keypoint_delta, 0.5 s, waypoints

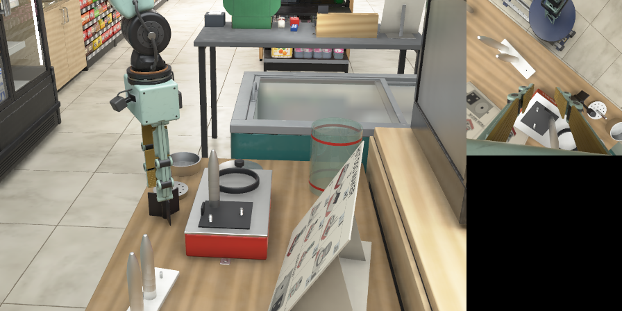R -168 580 1134, 1 100 1, -42 -1 91, 60. Camera 774, 0 41 91, 100 1 0

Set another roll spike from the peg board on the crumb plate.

R491489342523499527473500464
